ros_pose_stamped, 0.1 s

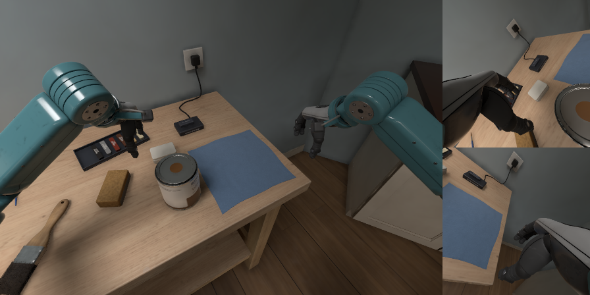R 542 -226 143, 0 0 -100, 99 15 0, 72, tips 15 5 125, 21 91 126, 4 93 125. L 517 212 171, 1 0 -100, -98 -18 -1, 65, tips 15 -6 125, 21 -87 126, 4 -87 125. Base. Head 0 45. Camera 136 0 526, 71 0 -71, 0 -100 0
right_pose: {position: {x: 0.5424, y: -0.2256, z: 0.1429}, orientation: {x: 0.653, y: 0.757, z: -0.002, w: 0.001}}
right_gripper: {position: 0.0721}
right_thumb: {thumb_x: 0.0153, thumb_y: 0.0047, thumb_z: 0.1247}
right_index: {index_x: 0.0211, index_y: 0.0908, index_z: 0.1259}
right_middle: {middle_x: 0.0041, middle_y: 0.0927, middle_z: 0.1254}
left_pose: {position: {x: 0.5172, y: 0.2118, z: 0.1708}, orientation: {x: -0.768, y: 0.640, z: -0.003, w: 0.003}}
left_gripper: {position: 0.0654}
left_thumb: {thumb_x: 0.0154, thumb_y: -0.0065, thumb_z: 0.1247}
left_index: {index_x: 0.0212, index_y: -0.0867, index_z: 0.1256}
left_middle: {middle_x: 0.0040, middle_y: -0.0870, middle_z: 0.1253}
base: {forward: 0.0000, left: 0.0000, turn_left: 0.000}
head: {pan: 0.000, tilt: 0.783}

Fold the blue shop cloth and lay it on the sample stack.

right_pose: {position: {x: 0.5655, y: -0.2064, z: 0.1319}, orientation: {x: 0.623, y: 0.782, z: 0.004, w: 0.001}}
right_gripper: {position: 0.0601}
right_thumb: {thumb_x: 0.0153, thumb_y: 0.0147, thumb_z: 0.1247}
right_index: {index_x: 0.0211, index_y: 0.0848, index_z: 0.1259}
right_middle: {middle_x: 0.0041, middle_y: 0.0887, middle_z: 0.1254}
left_pose: {position: {x: 0.5262, y: 0.1578, z: 0.1718}, orientation: {x: -0.795, y: 0.606, z: -0.003, w: 0.003}}
left_gripper: {position: 0.0656}
left_thumb: {thumb_x: 0.0156, thumb_y: -0.0064, thumb_z: 0.1247}
left_index: {index_x: 0.0212, index_y: -0.0869, index_z: 0.1256}
left_middle: {middle_x: 0.0041, middle_y: -0.0872, middle_z: 0.1253}
base: {forward: 0.0000, left: 0.0001, turn_left: 0.000}
